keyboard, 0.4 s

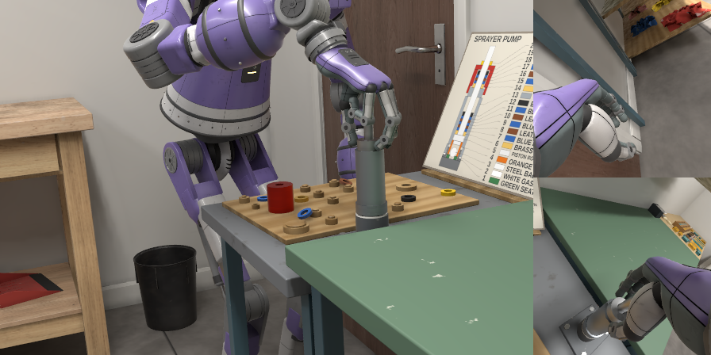R 139 184 1024, -1 100 0, 72 1 -69, 38, tips 15 20 124, 24 73 125, 6 72 126, -10 42 60. L 271 687 1701, 0 100 0, -61 0 79, 34, tips 15 -22 124, 21 -72 125, 4 -71 126, -12 -72 122. Base. Camera 1121, -2 22 97, 100 7 0

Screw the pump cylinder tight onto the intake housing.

R> s1 q41 x1 thumb 0 1 0 ring 0 -1 4
